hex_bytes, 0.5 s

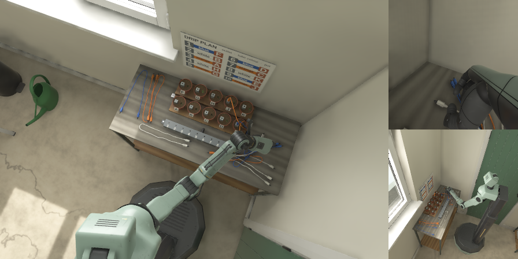R 360 1473 314, 15 93 34, 92 -1 -40, 13, tips 22 34 129, 23 79 131, 8 53 89, -14 49 79. Base. Camera 1519, 0 97 24, 100 0 0

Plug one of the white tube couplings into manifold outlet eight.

81D80286081A80E82AE48800800800800800800800800800800800800800800800
